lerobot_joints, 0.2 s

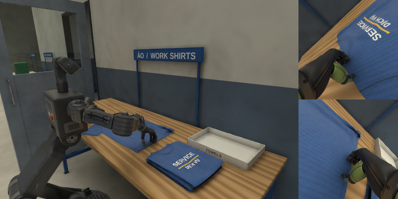R joints 90 79 -111 125 44 -49 60, 425 -311 17, 1 -1 -100, 100 8 1, 49, tips 15 15 124, 21 79 126, 4 78 126, -12 79 122, -28 80 109. L joints 62 82 -85 138 34 -64 76, 374 292 18, 1 0 -100, -100 -9 -1, 48, tips 15 -15 124, 21 -79 126, 4 -78 125, -13 -79 121, -27 -80 110. Torso joints 350. Base. Camera -262 -1179 619, 61 75 -26, 77 -64 -3
{"right_j1.pos": 90.3, "right_j2.pos": 79.0, "right_j3.pos": -111.0, "right_j4.pos": 125.1, "right_j5.pos": 44.3, "right_j6.pos": -49.4, "right_j7.pos": 59.7, "right_grip.pos": 51, "right_thumb_x.pos": 15.2, "right_thumb_y.pos": 14.8, "right_thumb_z.pos": 124.4, "right_index_x.pos": 21.2, "right_index_y.pos": 78.6, "right_index_z.pos": 125.6, "right_middle_x.pos": 3.7, "right_middle_y.pos": 78.3, "right_middle_z.pos": 125.6, "right_ring_x.pos": -12.5, "right_ring_y.pos": 78.8, "right_ring_z.pos": 121.7, "right_little_x.pos": -27.8, "right_little_y.pos": 80.5, "right_little_z.pos": 109.3, "left_j1.pos": 62.4, "left_j2.pos": 81.5, "left_j3.pos": -84.9, "left_j4.pos": 137.7, "left_j5.pos": 33.6, "left_j6.pos": -64.2, "left_j7.pos": 75.6, "left_grip.pos": 50, "left_thumb_x.pos": 15.2, "left_thumb_y.pos": -15.3, "left_thumb_z.pos": 124.2, "left_index_x.pos": 21.0, "left_index_y.pos": -78.6, "left_index_z.pos": 125.5, "left_middle_x.pos": 4.0, "left_middle_y.pos": -78.4, "left_middle_z.pos": 125.4, "left_ring_x.pos": -12.5, "left_ring_y.pos": -78.7, "left_ring_z.pos": 121.5, "left_little_x.pos": -27.3, "left_little_y.pos": -80.4, "left_little_z.pos": 109.6, "t1.pos": 350.1, "forward.pos": 0.0, "left.pos": 0.0, "turn_left.pos": 0.0}

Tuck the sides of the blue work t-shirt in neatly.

{"right_j1.pos": 90.3, "right_j2.pos": 78.7, "right_j3.pos": -110.8, "right_j4.pos": 124.7, "right_j5.pos": 44.6, "right_j6.pos": -49.3, "right_j7.pos": 59.6, "right_grip.pos": 51, "right_thumb_x.pos": 15.2, "right_thumb_y.pos": 14.3, "right_thumb_z.pos": 124.5, "right_index_x.pos": 21.2, "right_index_y.pos": 78.7, "right_index_z.pos": 125.5, "right_middle_x.pos": 3.7, "right_middle_y.pos": 78.2, "right_middle_z.pos": 125.2, "right_ring_x.pos": -12.9, "right_ring_y.pos": 78.5, "right_ring_z.pos": 121.6, "right_little_x.pos": -27.5, "right_little_y.pos": 80.2, "right_little_z.pos": 109.5, "left_j1.pos": 62.5, "left_j2.pos": 81.4, "left_j3.pos": -84.8, "left_j4.pos": 137.3, "left_j5.pos": 33.9, "left_j6.pos": -64.2, "left_j7.pos": 75.4, "left_grip.pos": 50, "left_thumb_x.pos": 15.1, "left_thumb_y.pos": -14.6, "left_thumb_z.pos": 124.2, "left_index_x.pos": 21.0, "left_index_y.pos": -79.1, "left_index_z.pos": 124.8, "left_middle_x.pos": 4.1, "left_middle_y.pos": -78.1, "left_middle_z.pos": 124.8, "left_ring_x.pos": -12.6, "left_ring_y.pos": -78.1, "left_ring_z.pos": 121.9, "left_little_x.pos": -27.2, "left_little_y.pos": -80.4, "left_little_z.pos": 109.5, "t1.pos": 350.1, "forward.pos": 0.0, "left.pos": 0.0, "turn_left.pos": 0.0}
